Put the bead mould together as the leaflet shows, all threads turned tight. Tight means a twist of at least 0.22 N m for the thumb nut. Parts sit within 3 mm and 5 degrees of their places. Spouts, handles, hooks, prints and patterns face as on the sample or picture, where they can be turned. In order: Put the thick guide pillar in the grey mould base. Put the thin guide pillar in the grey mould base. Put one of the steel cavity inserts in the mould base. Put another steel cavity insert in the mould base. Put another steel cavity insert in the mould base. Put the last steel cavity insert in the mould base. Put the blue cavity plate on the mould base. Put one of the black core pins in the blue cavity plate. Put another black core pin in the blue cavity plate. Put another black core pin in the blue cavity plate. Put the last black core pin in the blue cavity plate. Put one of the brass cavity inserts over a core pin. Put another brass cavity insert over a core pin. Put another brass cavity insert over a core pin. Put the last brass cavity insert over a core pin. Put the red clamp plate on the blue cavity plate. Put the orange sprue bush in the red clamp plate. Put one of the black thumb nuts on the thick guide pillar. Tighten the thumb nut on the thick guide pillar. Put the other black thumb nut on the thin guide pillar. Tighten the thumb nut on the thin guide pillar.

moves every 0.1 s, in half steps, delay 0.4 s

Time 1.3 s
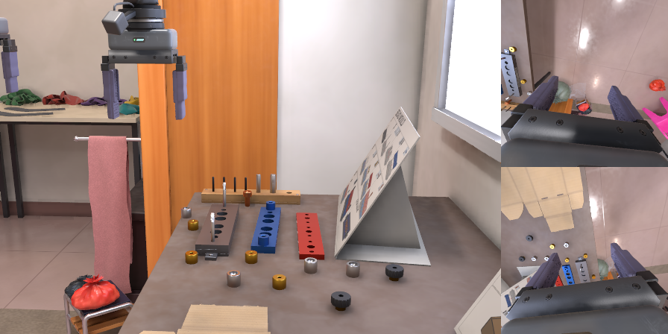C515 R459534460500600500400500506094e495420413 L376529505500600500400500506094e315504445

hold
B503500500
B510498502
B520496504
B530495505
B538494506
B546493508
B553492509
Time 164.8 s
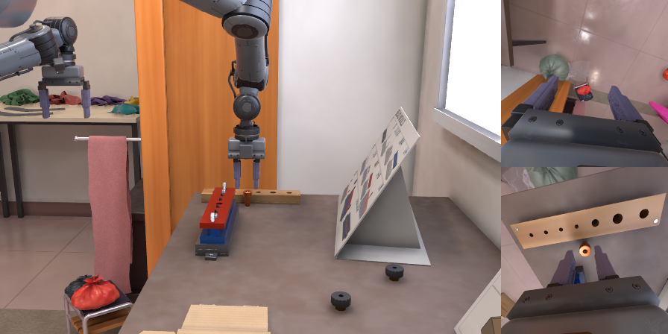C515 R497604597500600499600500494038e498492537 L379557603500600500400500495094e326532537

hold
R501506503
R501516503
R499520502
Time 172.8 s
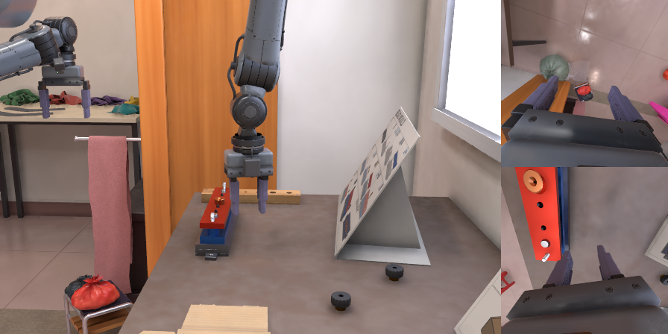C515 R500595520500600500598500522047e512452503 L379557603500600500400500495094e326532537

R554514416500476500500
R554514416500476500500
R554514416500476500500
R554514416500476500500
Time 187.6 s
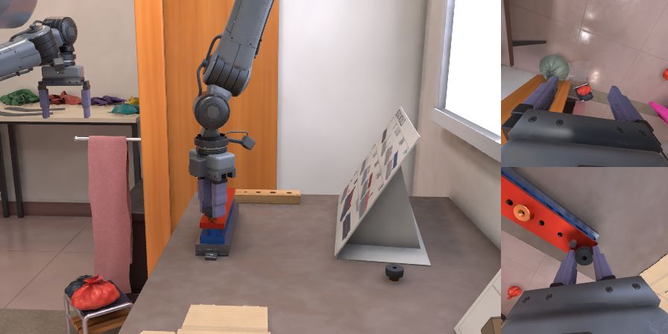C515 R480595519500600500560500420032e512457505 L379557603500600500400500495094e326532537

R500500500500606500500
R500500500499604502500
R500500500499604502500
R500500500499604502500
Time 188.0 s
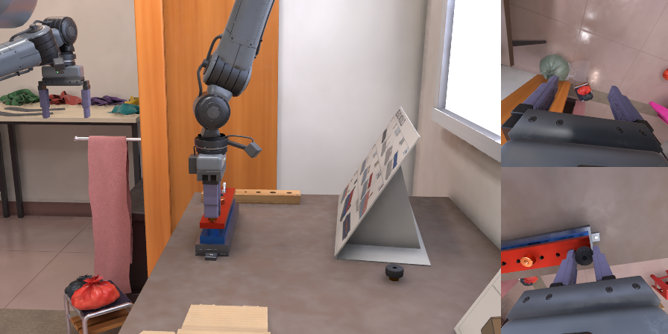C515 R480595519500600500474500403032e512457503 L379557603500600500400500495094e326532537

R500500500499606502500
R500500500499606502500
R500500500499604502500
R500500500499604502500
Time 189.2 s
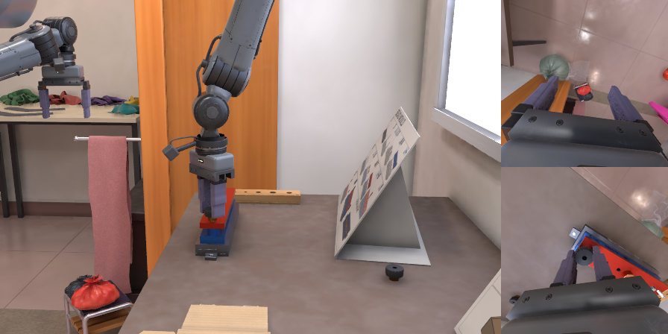C515 R480595519500600500445500584032e512458503 L379557603500600500400500495094e326532537

R500500500500398500500
R500500500500396500500e501502496
R499500502500396500500
R500500500500396500500
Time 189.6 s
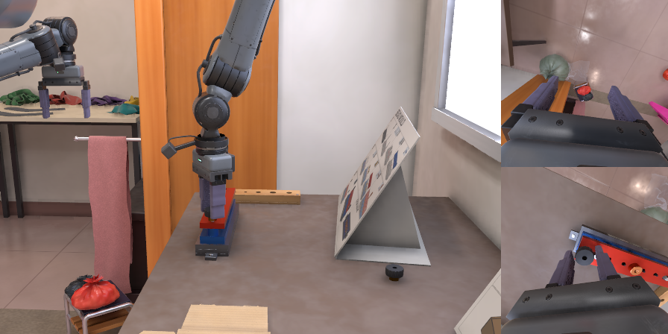C515 R480595519499600500438499579041e512457503 L379557603500600500400500495094e326532537

R500500500500394500500
R500500500502396501500
R500500500502396501500
R501500498501396498500
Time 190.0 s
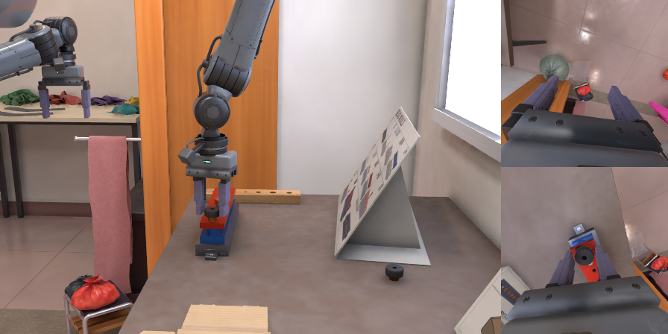C515 R480595519499600500402499520041e512458503 L379557603500600500400500495094e326532537

R500500500501396498500
R499500502500396500500
R500500500500394500500
R500500500501394498500
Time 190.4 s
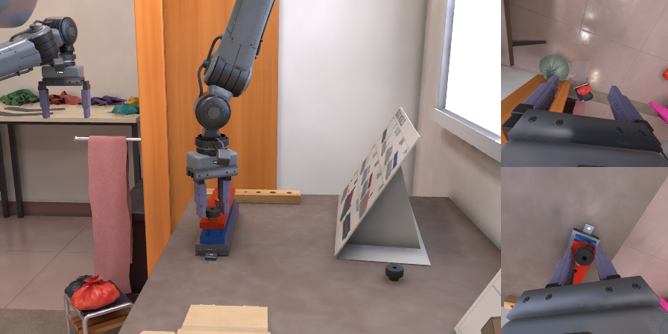C515 R480595519499600500418499443041e512457503 L379557603500600500400500495094e326532537

R500500500501396498500
R500500500500396500500
R500500500502396501500
R500500500502396501500
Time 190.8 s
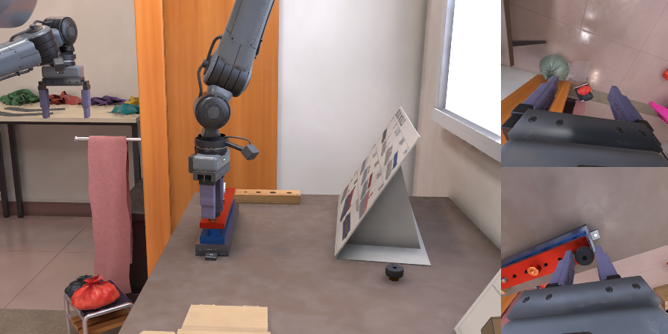C515 R480595519499600500484500401041e512457504 L379557603500600500400500495094e326532537

R500500500500396500500
R500500500501396498500
R500500500501396498500e501502496
R500500500500394500500
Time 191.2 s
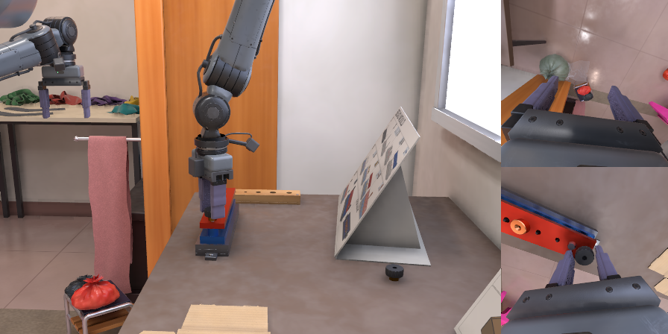C515 R480595519499600501559501419041e512457505 L379557603500600500400500495094e326532537

R501500503500394500500
R501500498500396500500
R500500500502396501500
R500500500502402501460
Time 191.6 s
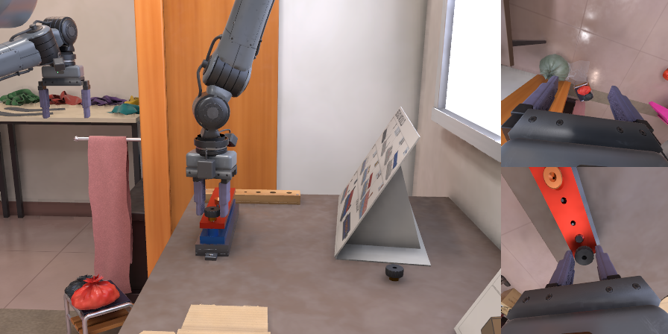C515 R480595519500600500599500487041e512457505 L379557603500600500400500495094e326532537

R500500500500432500500
R500500500500466500500
R500500500500488500500
hold
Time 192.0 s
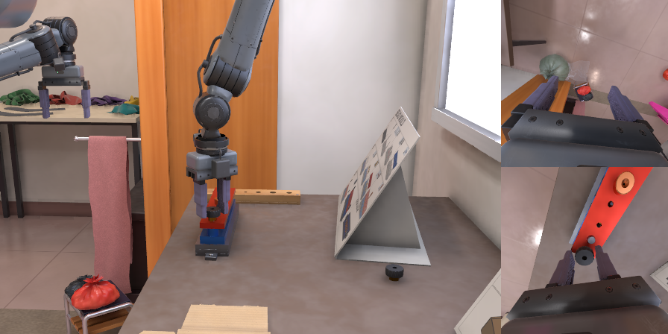C515 R480595519499600500573500569041e512457505 L379557603500600500400500495094e326532537

hold
hold
hold
R500500500500544500500
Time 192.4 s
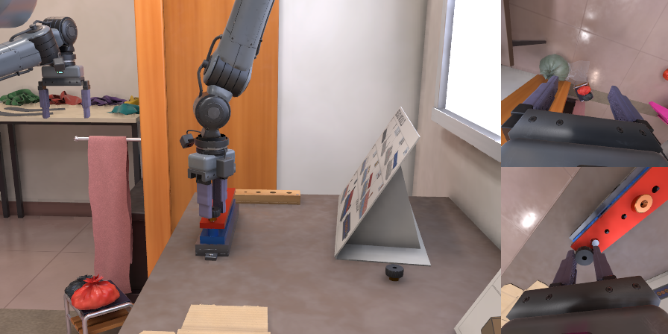C515 R480595519499600500561500579033e512457505 L379557603500600500400500495094e326532537

R500500500500590500500
R500500500500604500500
R500500500500604500500
R500500500500604500500
R500500500499604502500
R500500500499604502500
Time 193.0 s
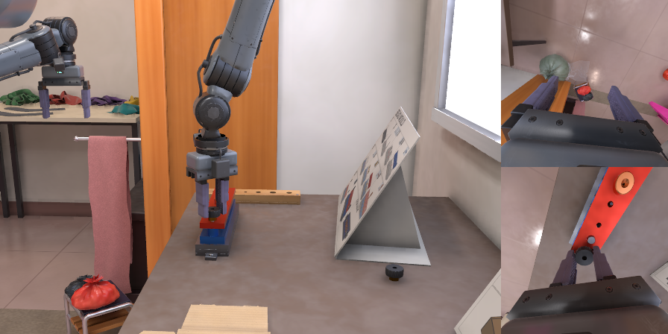C515 R480595519499600500589500546033e512457505 L379557603500600500400500495094e326532537

R500500500499604502500
R500500500499604502500
R500500500499606502500
R500500500499606502500e501500491
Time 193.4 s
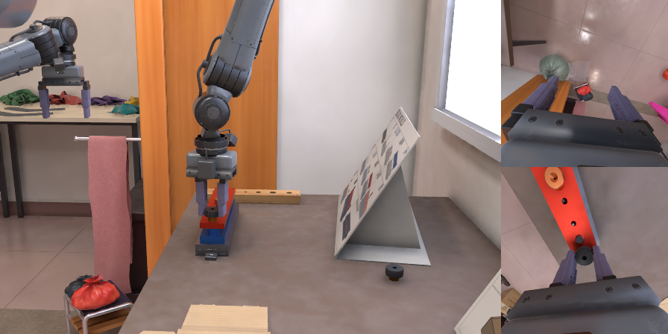C515 R480595519500600501591501459033e512457505 L379557603500600500400500495094e326532537

R500500500499604502500
R500500500500604500500
R500500500500604500500
R500500500499604502500
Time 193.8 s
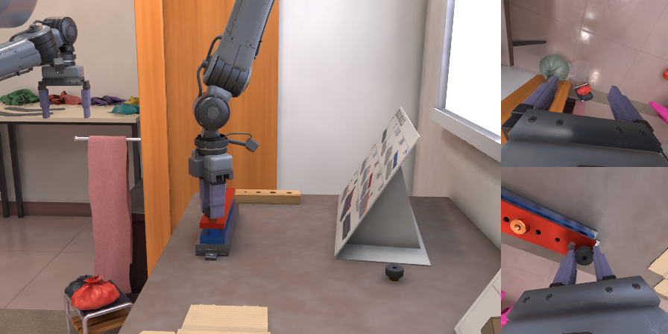C515 R480595519500600500543501410033e512457505 L379557603500600500400500495094e326532537

R500500500499604502500
R500500500499604502500
R500500500499606502500
R500500500499606502500
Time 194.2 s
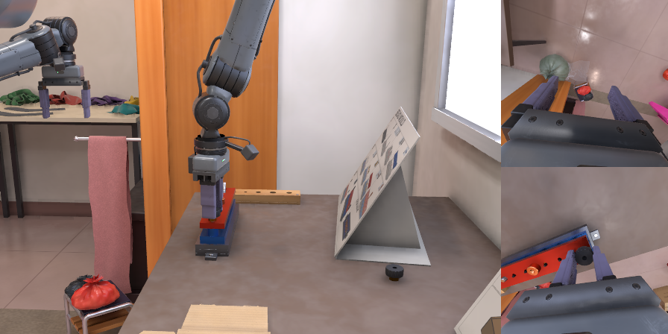C515 R480595519500600501465500406033e512457504 L379557603500600500400500495094e326532537

R500500500499604502500
R500500500499604502500
R500500500499604502500
R500500500499606502500
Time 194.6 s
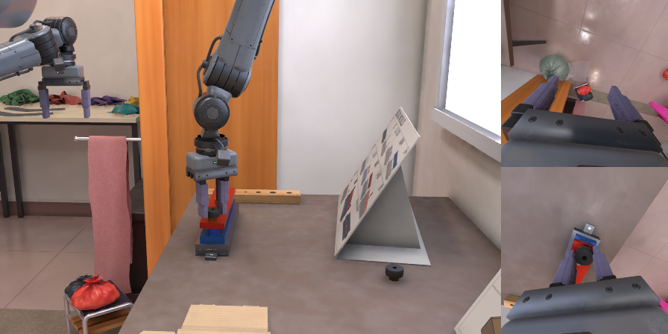C515 R480595519500600501405500470033e512458504 L379557603500600500400500495094e326532537

R500500500499606502500
R500500500501604503500
R500500500501598503510
R500500500501568503508
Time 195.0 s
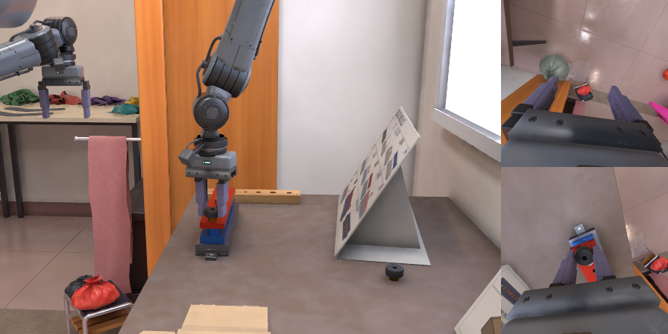C515 R480595519500600500408500538033e512458504 L379557603500600500400500495094e326532537

hold
R500500500502468501500
R500500500500420500500e502498494
R500500500500400500500
